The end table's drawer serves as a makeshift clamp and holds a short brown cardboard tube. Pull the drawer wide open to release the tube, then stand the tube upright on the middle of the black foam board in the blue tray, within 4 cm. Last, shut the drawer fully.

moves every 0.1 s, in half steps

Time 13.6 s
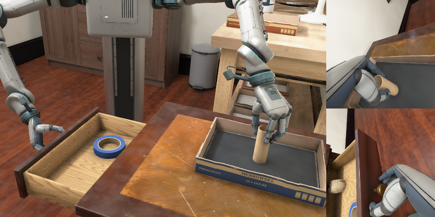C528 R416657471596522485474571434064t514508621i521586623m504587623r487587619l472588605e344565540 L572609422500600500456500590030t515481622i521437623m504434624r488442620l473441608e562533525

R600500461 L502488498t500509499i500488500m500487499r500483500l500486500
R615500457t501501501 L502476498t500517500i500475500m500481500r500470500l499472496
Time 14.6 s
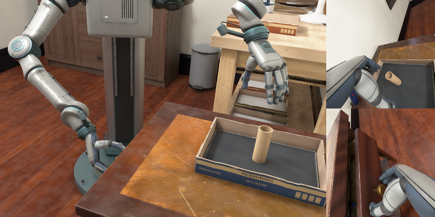C528 R473657449597521486475571434064t514508622i521587623m504587623r487587619l472588605e375593528 L566584437500600499456501590090t515506622i521401621m504400623r487399620l472402600e571520542

R589500468 L486482544
R568500477 L490490527502500500500e515508524
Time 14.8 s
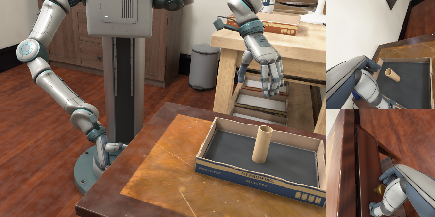C528 R480657446597521486475571434064t514508622i521587623m504587623r487587619l472588605e383595525 L564582441500600499455500590090t515505622i521401621m504400623r487399620l472402600e573520547

R549500485i500499500 L496496512e508506513
R536500489
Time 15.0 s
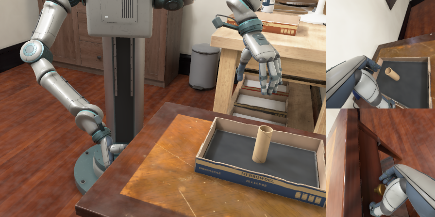C528 R484657445597521486475571434064t514509622i521587623m504587623r487587619l472588605e387596523 L564581442500600500456500590090t515505622i521401621m504400623r487399620l472402600e574521548

R525500493t503501500
hold
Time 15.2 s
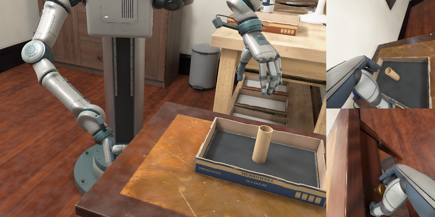C528 R485657444597521486475571434063t514509622i521587623m504587623r487587619l472588605e388596523 L564581442500600500456500590090t515505622i521401621m504400623r487399620l472402600e574520548

Ri499499500 L500502500
hold
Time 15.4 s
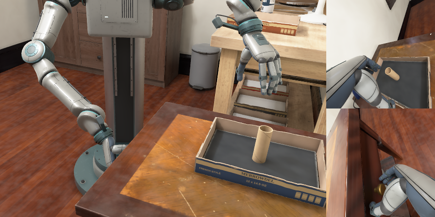C528 R485657444597521486475571434063t515509622i521587623m504587623r487587619l472588605e389596523 L564581443500600500456500590090t515505622i521401620m504400623r487399620l472402600e574520548

R513500496t503501501i499498501
R515500494i500499501
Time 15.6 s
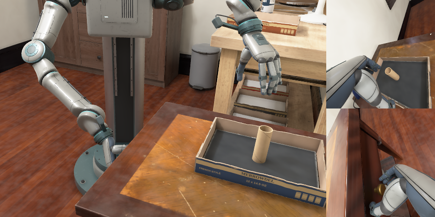C528 R485657444597521486475571434063t514508622i520585623m504587623r487587619l472588605e389596523 L564581443500600500456500590090t515505622i521401621m504400623r487399620l472402600e574520548

R519500495t503501501i501500500 L502502498
Ri501501500
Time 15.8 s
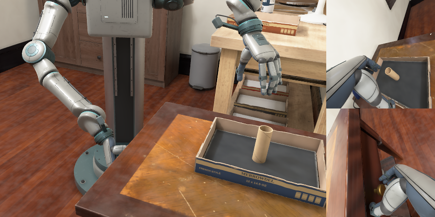C528 R486657444597521486475571434063t514508622i521586623m504587623r487587619l472588605e389596522 L564581442500600500456500590090t515505622i521401621m504400623r487399620l472402600e574520548

hold
hold
R506498501t504492501i501510498m500509500r500508500l500507497
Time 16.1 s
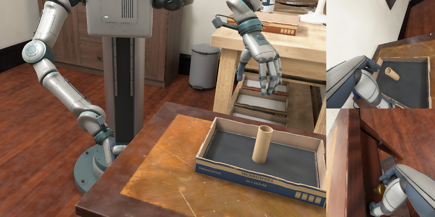C528 R486657444597521486475571434063t514508622i521586623m504587623r487587619l472588605e389595522 L564581442500600500456500590090t515505622i521401620m504400623r487399620l472402600e574520548

R495496503t504490500i501512497
R474494511t504488500i500508498
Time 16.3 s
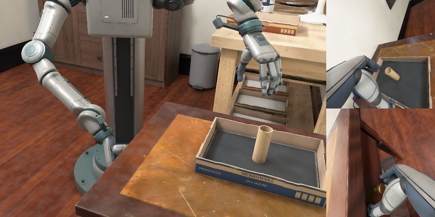C528 R485656444597521486475571434079t518501623i522596621m503594623r487594619l472594602e388596523 L564582442499600500456500590090t515505622i521401621m504400623r487399620l472402600e574520548

R449492517t501494499i500501500
R432492523t498500499r500501500
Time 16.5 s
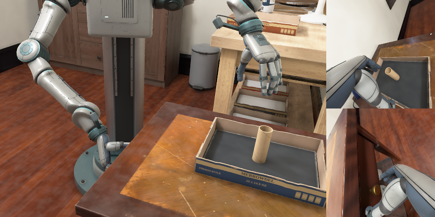C528 R479655447597522486474571434083t518498622i521596621m503595623r487595619l472594602e383596525 L564582442499600500456500590090t515505622i521401621m504400623r487399620l472402600e574520548

R428490526t497502499 L500500500
R432490525t497502500
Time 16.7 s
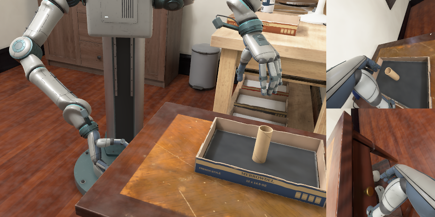C528 R471654450596522485474571434081t516499622i521595622m503595623r487595619l472594602e376594528 L564582442499600500456500590090t515505622i521401621m504400623r487399620l472402600e574520548

R442492522
R457494516
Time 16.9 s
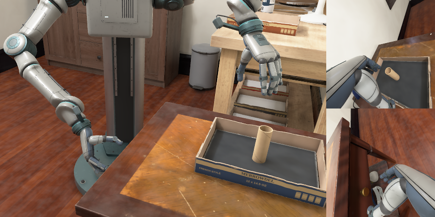C528 R465653452596522485474571434081t515500622i521595622m503595623r487595619l472594602e370592531 L564582442499600500456500590090t515505622i521401621m504400623r487399620l472402600e574520548

R474496511
R489498505
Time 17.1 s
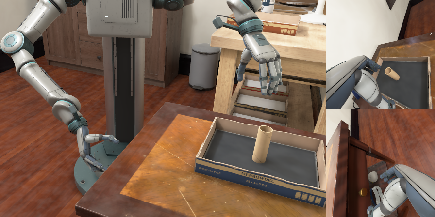C528 R463653453597522486474571434081t515500622i521595622m503595623r487595619l472594602e367591532 L564582442500600500456500590090t515505622i521401620m504400623r487399620l472402600e574520548

L500500500
hold
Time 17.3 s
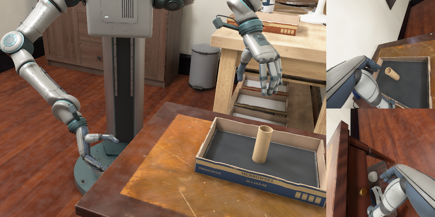C528 R463653453597522486474571434081t515500622i521595622m503595623r487595619l472594602e367591532 L564582442500600500456500590090t515505622i521401620m504400623r487399620l472402600e574520548

hold
hold
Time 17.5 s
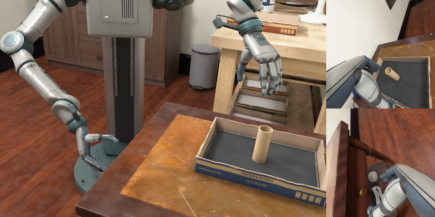C528 R463653453597522486474571434081t515500622i521595622m503595623r487595619l472594602e367591532 L564582442500600500456500590090t515505622i521401621m504400623r487399620l472402600e574520548

hold
hold
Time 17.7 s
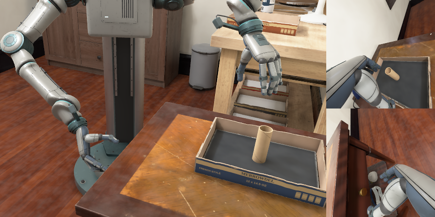C528 R463653453597522486474571434081t515500622i521595622m503595623r487595619l472594602e367591532 L564582442500600500456500590090t515505622i521401620m504400623r487399620l472402600e574520548

hold
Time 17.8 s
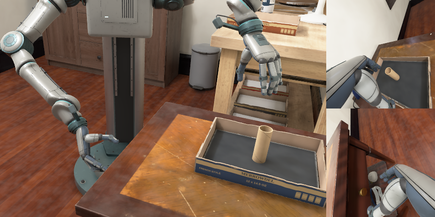C528 R463653453597522486474571434081t515500622i521595622m503595623r487595619l472594602e367591532 L564582442500600500456500590090t515505622i521401620m504400623r487399620l472402600e574520548

hold
hold
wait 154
done
